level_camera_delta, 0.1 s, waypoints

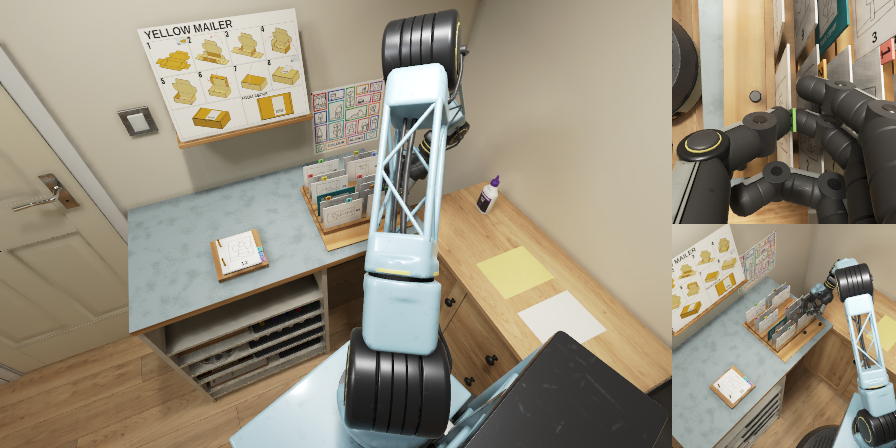R 180 769 818, -54 84 -7, -28 -10 95, 0, tips 0 -5 173, 30 19 178, 0 14 176, -30 -25 119. Camera 906, 0 76 65, 100 0 0

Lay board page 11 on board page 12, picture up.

R500440490t500522486i500500500m500477490r500500500
